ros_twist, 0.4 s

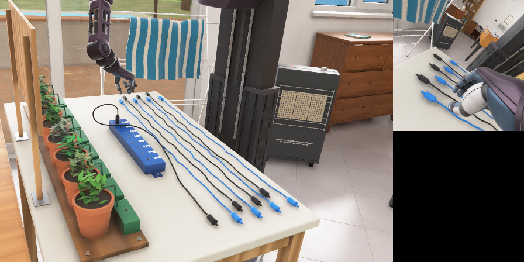R 223 -308 66, -9 -10 -99, -96 29 5, 18, tips 12 24 105, 20 55 106, 5 55 105, -9 33 55, -18 32 50. Base. Camera 1025 857 536, -66 -63 -40, -72 69 9

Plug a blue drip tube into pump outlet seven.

twist: {linear: {x: -0.006, y: -0.019, z: -0.028}, angular: {x: 0.00, y: 0.01, z: 0.03}}
gripper: {position: 0.018}
thumb: {thumb_x: 0.000, thumb_y: 0.000, thumb_z: 0.000}
index: {index_x: 0.000, index_y: 0.000, index_z: 0.000}
middle: {middle_x: 0.000, middle_y: 0.000, middle_z: 0.000}
ring: {ring_x: 0.000, ring_y: 0.000, ring_z: 0.000}
little: {little_x: 0.000, little_y: 0.000, little_z: 0.000}
cmd_vel: {linear: {x: 0.000, y: 0.000}, angular: {z: 0.000}}
